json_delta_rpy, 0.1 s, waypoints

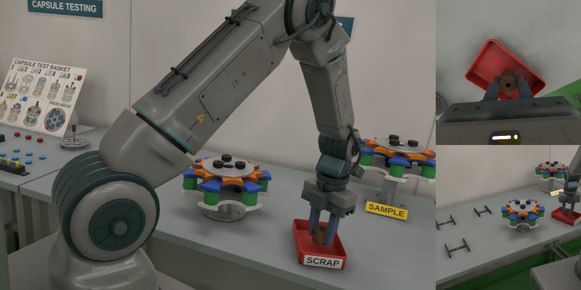R 544 -175 43, 0 1 -100, -34 -94 -1, 35. Base. Camera -242 -330 476, 83 47 -30, 52 -85 8

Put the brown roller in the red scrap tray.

{"arm": {"position": {"x": -0.1, "y": 0.3, "z": -10.9}, "rotation": {"roll": -0.1, "pitch": 0.1, "yaw": 0.6}, "grip": 0.22}}
